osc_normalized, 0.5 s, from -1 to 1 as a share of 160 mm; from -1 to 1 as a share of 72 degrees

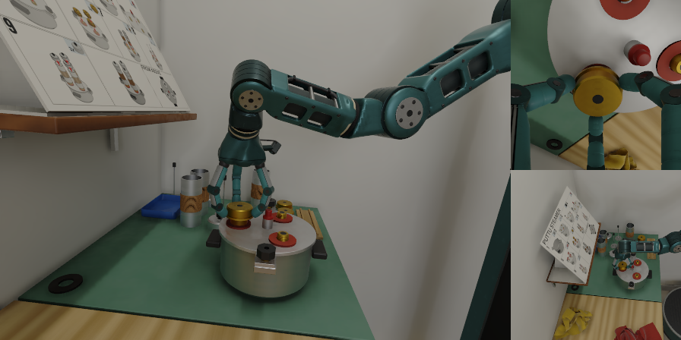R 616 64 144, 0 1 -100, -22 98 1, 55, tips 0 -34 152, 32 19 152, -31 18 152. Base. Camera 576 568 341, 2 -97 -22, -100 -4 7

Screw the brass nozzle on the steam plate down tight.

[-0.007, -0.001, 0.001, -0.002, -0.001, 0.758, 0.34, 0.000, 0.016, 0.000, -0.022, -0.014, 0.001, 0.023, -0.010, 0.000, 0.000, 0.000, 0.000]
